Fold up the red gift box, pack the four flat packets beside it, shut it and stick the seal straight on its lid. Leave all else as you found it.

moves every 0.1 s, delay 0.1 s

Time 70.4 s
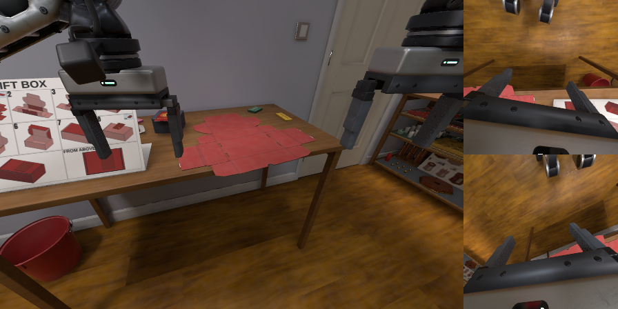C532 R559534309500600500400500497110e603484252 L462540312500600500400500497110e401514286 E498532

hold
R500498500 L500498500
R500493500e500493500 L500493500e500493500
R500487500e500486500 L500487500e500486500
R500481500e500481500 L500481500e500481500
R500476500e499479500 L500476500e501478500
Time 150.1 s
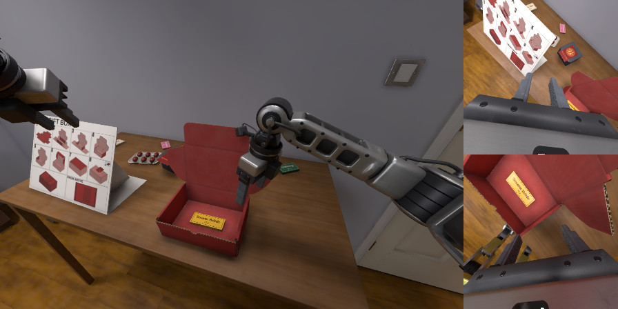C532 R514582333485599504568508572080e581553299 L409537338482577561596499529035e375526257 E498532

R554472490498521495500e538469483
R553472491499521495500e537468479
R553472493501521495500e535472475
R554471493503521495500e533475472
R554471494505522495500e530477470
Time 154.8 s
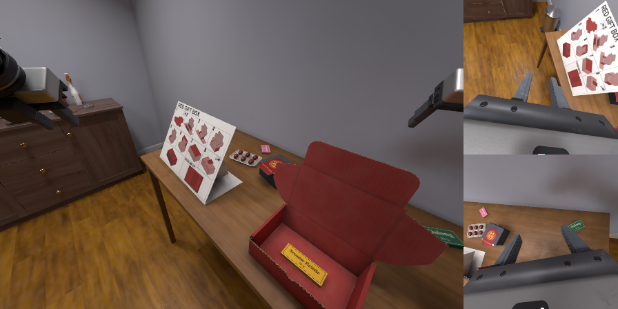C532 R608537333530577556588501453080e626530251 L409537338482577561596499529035e375526258 E498532

hold
hold
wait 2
E497500
E479502
E449505
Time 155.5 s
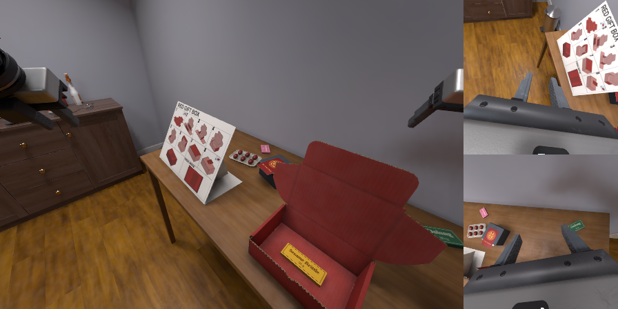C532 R608537334530577556588501453080e626530250 L409537338482577561596500529035e375526257 E498532

E416508
E393509
E388510
E403508
E435506
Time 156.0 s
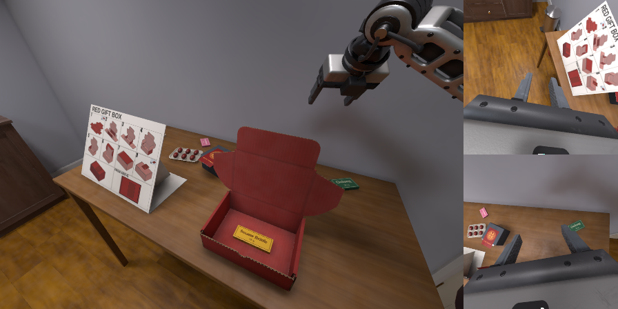C534 R555536369504577564600501493080e606529300 L372536293458577549575500566035e373526205 E474534

hold
hold
hold
hold
hold
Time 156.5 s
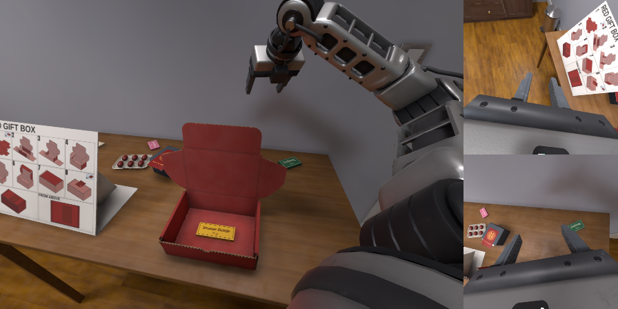C536 R522536378490577563599501515080e587529322 L360536263448577538559500581035e381525177 E461536

hold
R515502522503513497500
R531507542506525495500
R537520543505530497500
R538532535504531500500
R536542526502530503500
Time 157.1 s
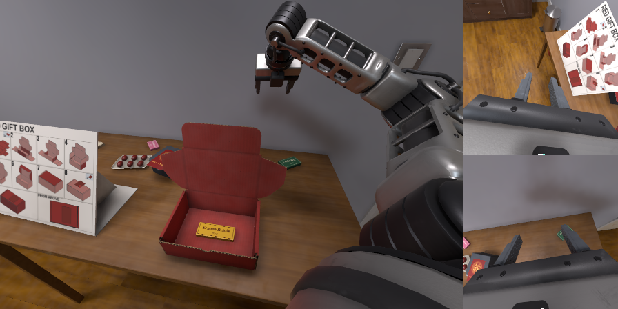C536 R532540391512574566599496486080e584530325 L360536263448577538559500581035e382525177 E461536

R533548519500528505500
R531552514499526506500
R529554510497524507500
R527556507496523508500
R524556505495522508500
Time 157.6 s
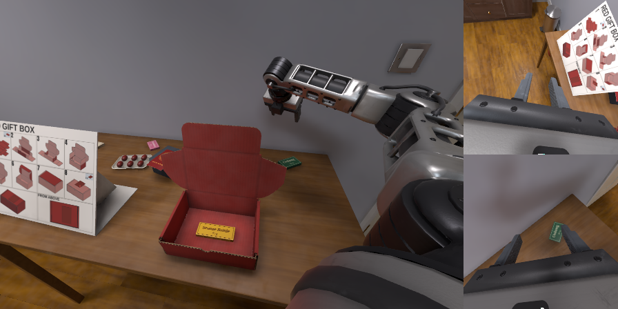C536 R551569402537578550577504436080e583534325 L360536263448577538559500581035e381525177 E461536

R523556503494521507500e493507505
R521557502492520507500e489506507
R521557501491520507500
R518553501491518506500
R511533500494511504500
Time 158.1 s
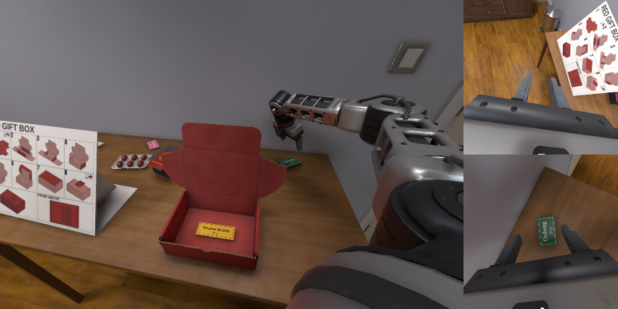C536 R563600403541588523546502411080e578539329 L360535263448577538559500581035e382525177 E461536

R504511500
hold
hold
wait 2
R500499500
R501499500
